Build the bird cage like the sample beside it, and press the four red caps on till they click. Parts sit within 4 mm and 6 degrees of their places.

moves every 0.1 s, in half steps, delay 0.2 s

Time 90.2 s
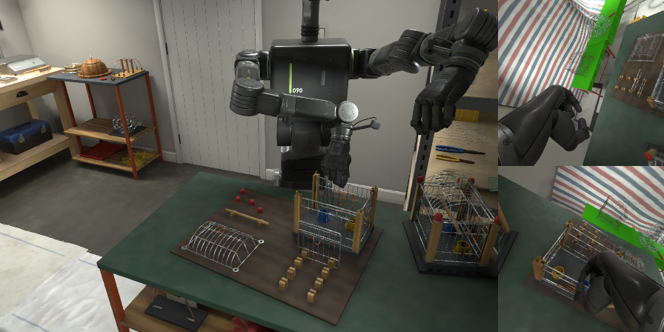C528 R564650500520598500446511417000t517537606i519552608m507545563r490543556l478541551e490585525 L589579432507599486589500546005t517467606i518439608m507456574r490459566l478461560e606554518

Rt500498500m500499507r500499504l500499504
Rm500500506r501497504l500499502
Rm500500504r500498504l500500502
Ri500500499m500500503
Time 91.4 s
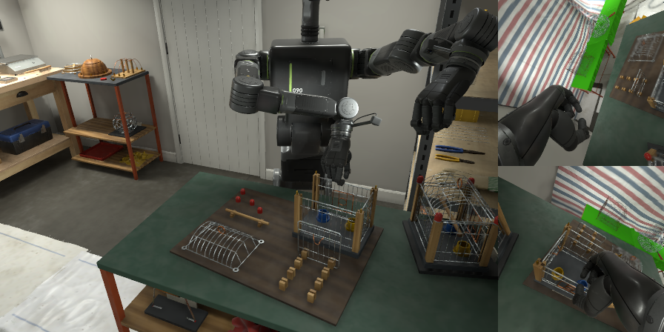C528 R564646500520598500446511417004t517533606i518561608m507543574r490540566l479539559e490582525 L589579432507599486589500546005t517467606i518439608m507456574r490459566l478461560e606554518

hold
hold
hold
B500499501
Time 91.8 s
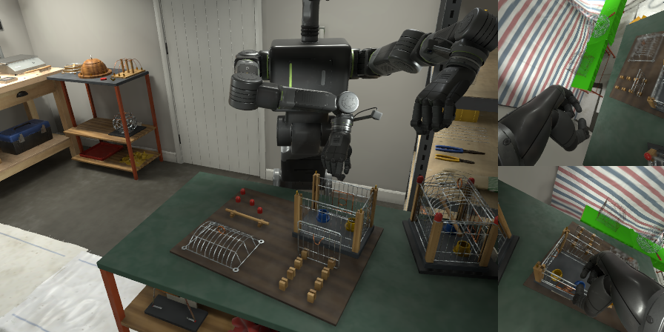C528 R564643500520598500446511417004t517533606i518561608m507543574r490540566l479539559e489580525 L589579432507599486589500546005t517467606i518439608m507456574r490459566l478461560e606554518

B497492511
B492479529
B488466546
B487460553
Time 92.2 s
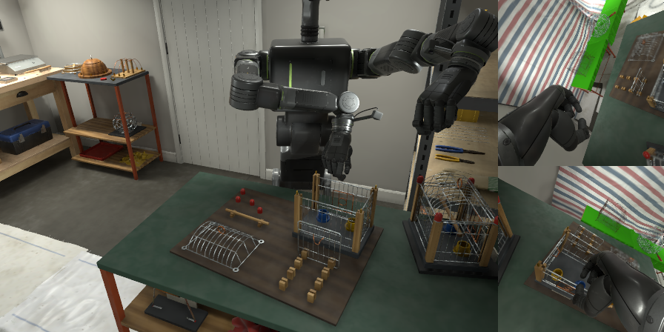C528 R565643501519598501447511416004t517533606i518561608m507543574r490540566l479539559e489580525 L592580432507599487588500547005t517467606i518439608m507456574r490459566l478461560e606554519

B487463549
B490473536
hold
hold
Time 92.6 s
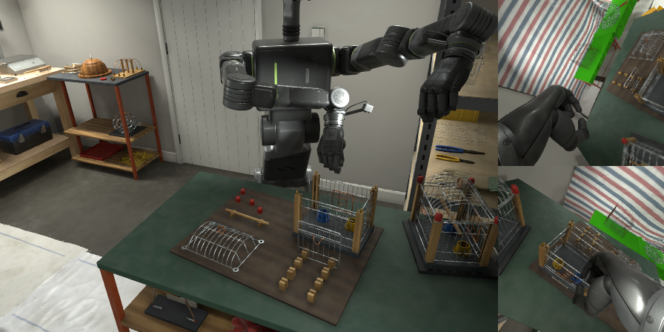C528 R562642512520598503460511409004t517533606i518561608m507543574r490540566l479539559e485580523 L597578448509599487581500559005t517467606i518439608m507456574r490459566l478461560e603554534

hold
hold
hold
hold
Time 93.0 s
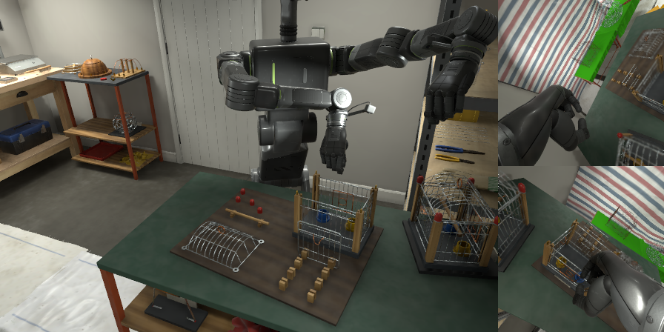C528 R566643511519598504461511409004t517533606i518561608m507543574r490540566l479539559e487581523 L603581448508599488580501561005t517467606i518439608m507456574r490459566l478461560e603555537

hold
hold
hold
hold
